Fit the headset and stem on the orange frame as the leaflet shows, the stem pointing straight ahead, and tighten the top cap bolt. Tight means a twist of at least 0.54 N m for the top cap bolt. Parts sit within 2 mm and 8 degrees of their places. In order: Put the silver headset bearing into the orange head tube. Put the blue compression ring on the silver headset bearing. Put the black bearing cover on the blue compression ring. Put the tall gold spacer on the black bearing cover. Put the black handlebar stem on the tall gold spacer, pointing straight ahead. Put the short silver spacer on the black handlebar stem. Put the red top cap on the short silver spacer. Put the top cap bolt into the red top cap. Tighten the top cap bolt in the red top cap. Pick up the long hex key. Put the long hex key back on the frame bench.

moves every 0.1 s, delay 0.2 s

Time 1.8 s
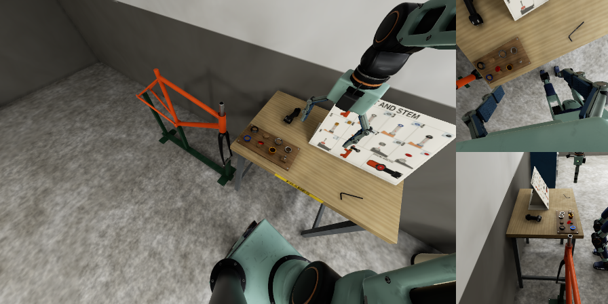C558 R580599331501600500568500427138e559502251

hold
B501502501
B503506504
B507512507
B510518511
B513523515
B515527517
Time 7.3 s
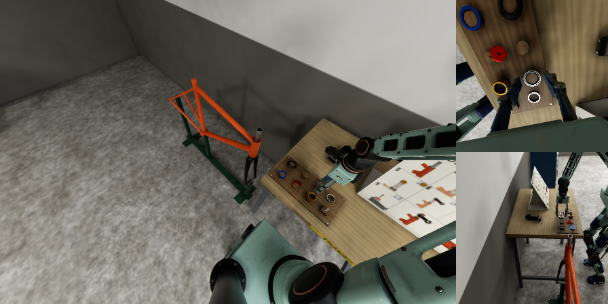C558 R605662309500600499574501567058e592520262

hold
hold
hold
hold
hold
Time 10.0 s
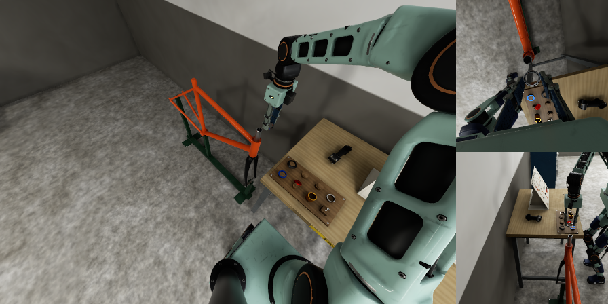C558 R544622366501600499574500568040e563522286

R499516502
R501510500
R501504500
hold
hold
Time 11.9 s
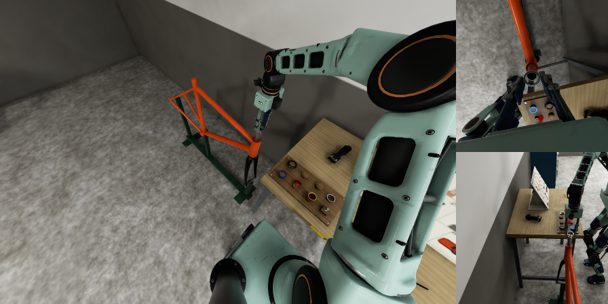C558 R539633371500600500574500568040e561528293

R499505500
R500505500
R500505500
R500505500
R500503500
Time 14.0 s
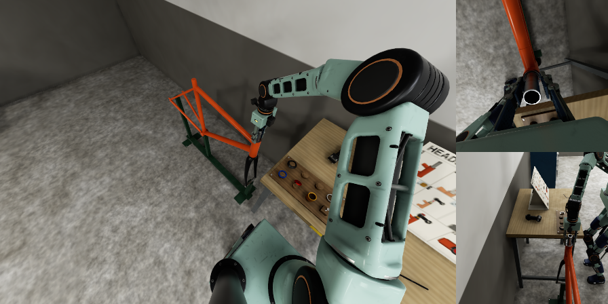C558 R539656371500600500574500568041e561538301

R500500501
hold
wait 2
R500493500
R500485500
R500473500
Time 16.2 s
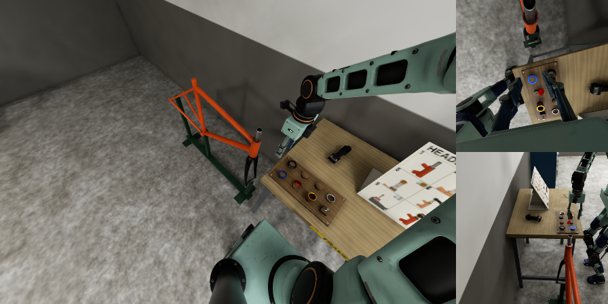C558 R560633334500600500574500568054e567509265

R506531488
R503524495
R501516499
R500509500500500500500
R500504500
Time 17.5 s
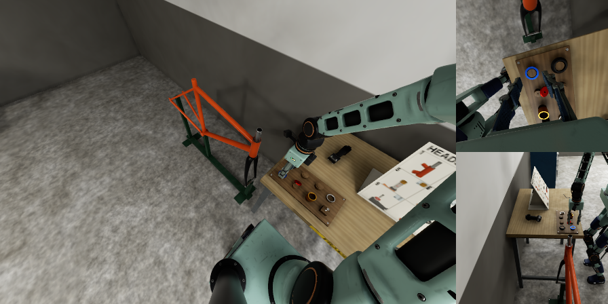C558 R566654323500600500574500568054e572514271

R499523502
R500514501
R500506499
hold
R500500500
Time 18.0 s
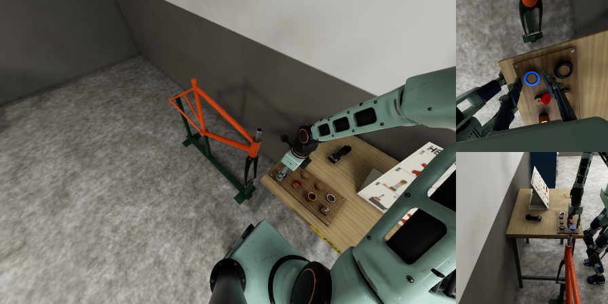C558 R565662324500600500574500568054e573518277

hold
R500500500500500500475
hold
hold
hold
hold
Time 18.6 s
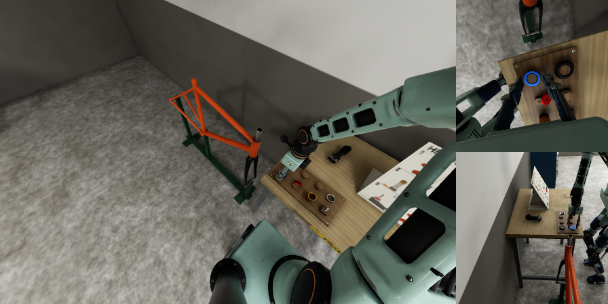C558 R565663324500600500574500568042e573519277

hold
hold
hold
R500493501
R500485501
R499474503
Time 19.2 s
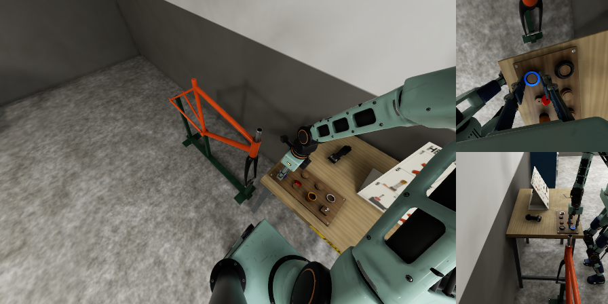C558 R565662323500600500574500568038e573519277

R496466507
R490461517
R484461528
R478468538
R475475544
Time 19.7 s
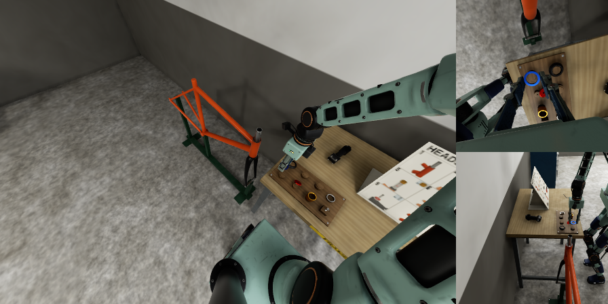C558 R563646329500600500574500567039e571512269

R474479547
R474480547
R474481546
R474482546
R477489542
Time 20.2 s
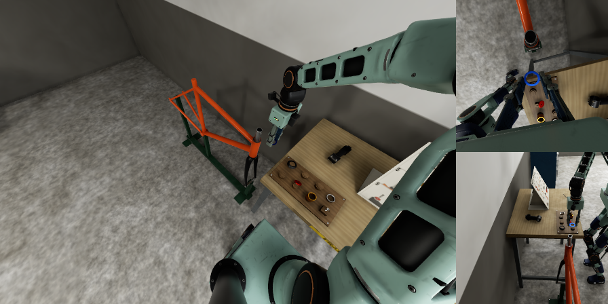C558 R549632353500600499574501568038e566517278

R481498535
R488509522
R494517509
R499516502
R500510500
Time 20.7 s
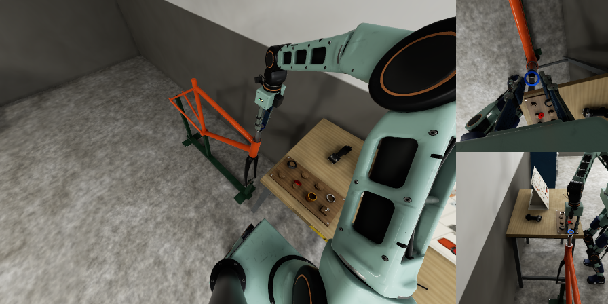C558 R539631370500600499574500567038e561527292

R500504500
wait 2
R500500500
R500501500
R500503500
R501503500
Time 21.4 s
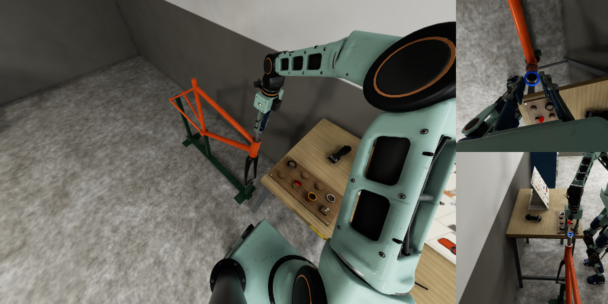C558 R539634371500600500574500567038e561529294

R500503500
R500503500
R500504500
R500505500
R500505500
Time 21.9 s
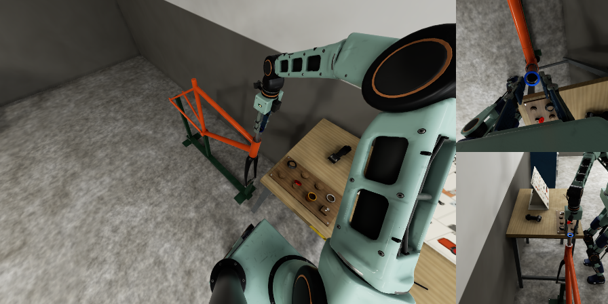C558 R539636371500600500574500567038e561529294

hold
hold
hold
R500510499
R500520499
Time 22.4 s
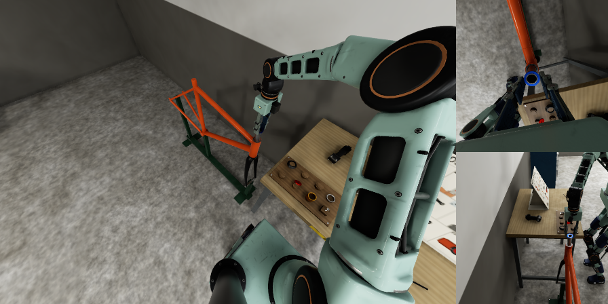C558 R539638371500600500574500568038e561530295

R500530499
R500534499
R500530499
R500526500
R500514500
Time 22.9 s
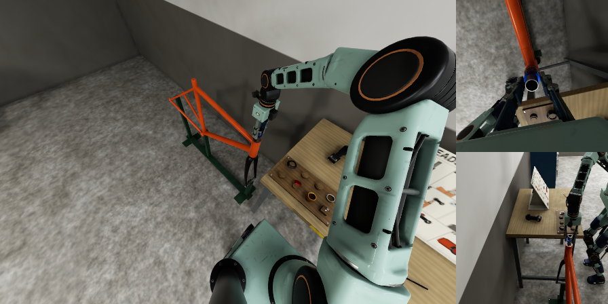C558 R539648371500600500574500567038e561534298

R500507500
hold
hold
R500501500500500500513
hold
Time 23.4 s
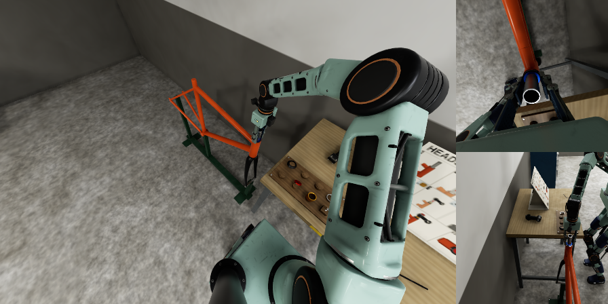C558 R539656371500600500574500568038e561538301

hold
hold
hold
hold
hold
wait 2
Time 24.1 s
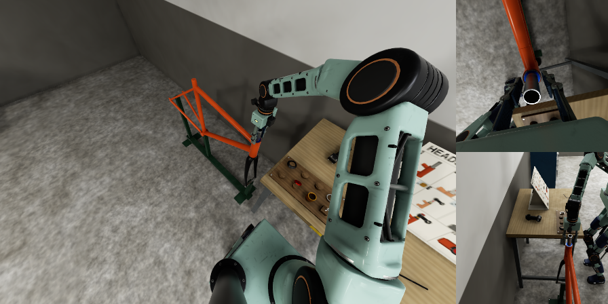C558 R539656371500600500574500568051e561538301

hold
R500493500
R500484500
R500473500
R501464500500500500512e504485488
R502452498
R505443497
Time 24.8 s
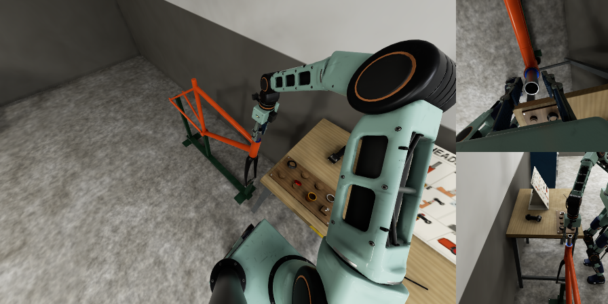C558 R539647371500600500574500568051e561534298

R508439494
R513443489
R524458480
R535475472
R541501467
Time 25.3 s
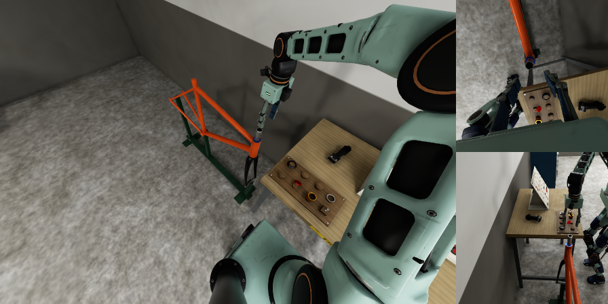C558 R544618367500600501574499567063e562522286

R540524468
R538537469
R537540470
R536541470
R534540473
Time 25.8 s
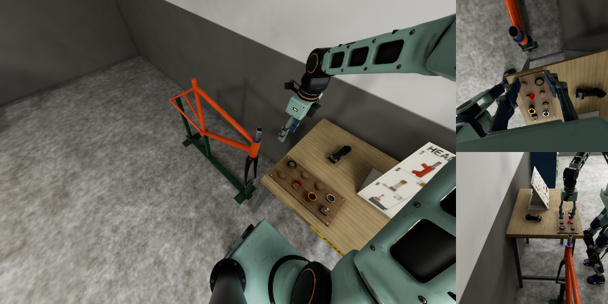C558 R565625350500600500574500568063e569514273

R528540478
R519537484
R511531491
R504525496
R501516499
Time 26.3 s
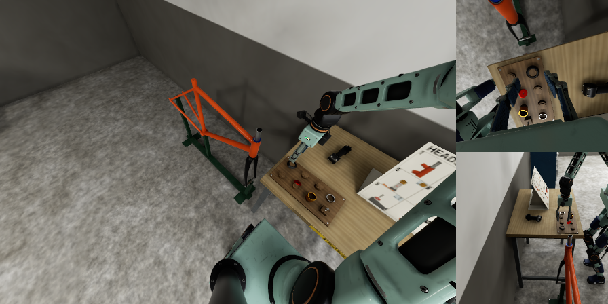C558 R579646338500600500574500568063e578517272

R500509500
hold
R500501500
hold
hold
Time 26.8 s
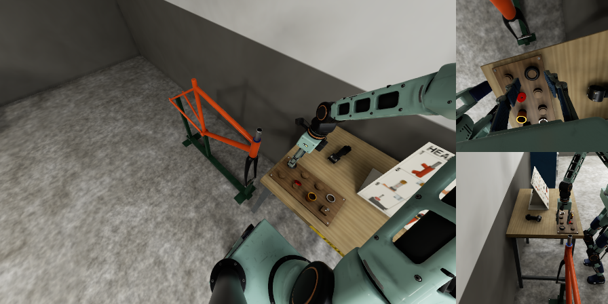C558 R580653337500600500574500568063e580521276

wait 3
R501513500
R501524499
R500525500
R500518500
R500511500
R500507500
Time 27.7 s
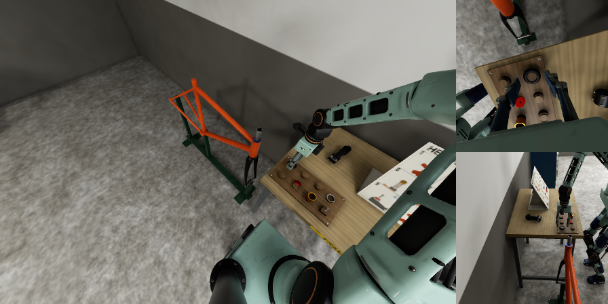C558 R580660337500600500574500568063e581524279

hold
hold
R500500500
R500500500500500500474
hold
